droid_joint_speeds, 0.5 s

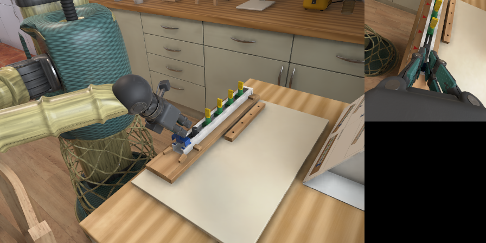R joints 106 41 85 119 122 54 -32, 574 70 119, -15 61 -78, 97 23 0, 11. Torso joints 446. Base. Camera 1089 -270 587, -67 45 -59, 60 79 -8

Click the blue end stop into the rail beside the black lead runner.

[0.00, -0.01, -0.01, 0.00, -0.02, 0.00, 0.00, 1.00, 0.000, 0.000, 0.000, 0.000]
